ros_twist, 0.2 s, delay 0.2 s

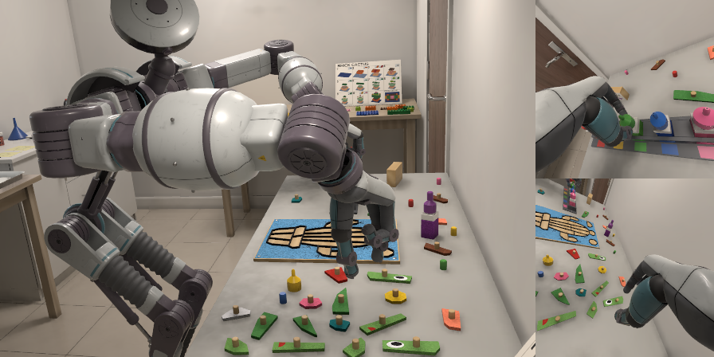R 742 -675 194, 0 0 -100, 62 78 1, 25, tips 21 26 154, 23 89 155, 9 54 93. L 671 202 102, 0 1 -100, -91 -42 -1, 10, tips 21 -37 152, 24 -80 154, 9 -54 86. Base. Camera 766 -1417 557, -21 93 -29, 98 20 -8

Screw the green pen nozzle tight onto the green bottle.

right_twist: {linear: {x: 0.000, y: 0.000, z: 0.000}, angular: {x: 0.00, y: 0.00, z: 0.00}}
right_gripper: {position: 0.025}
right_thumb: {thumb_x: 0.000, thumb_y: 0.000, thumb_z: 0.000}
right_index: {index_x: 0.000, index_y: 0.000, index_z: 0.000}
right_middle: {middle_x: 0.000, middle_y: 0.000, middle_z: 0.000}
left_twist: {linear: {x: 0.001, y: -0.003, z: -0.003}, angular: {x: 0.02, y: 0.01, z: -1.41}}
left_gripper: {position: 0.000}
left_thumb: {thumb_x: 0.000, thumb_y: 0.000, thumb_z: 0.000}
left_index: {index_x: 0.000, index_y: 0.000, index_z: 0.000}
left_middle: {middle_x: 0.000, middle_y: 0.000, middle_z: -0.016}
cmd_vel: {linear: {x: 0.000, y: 0.000}, angular: {z: 0.00}}
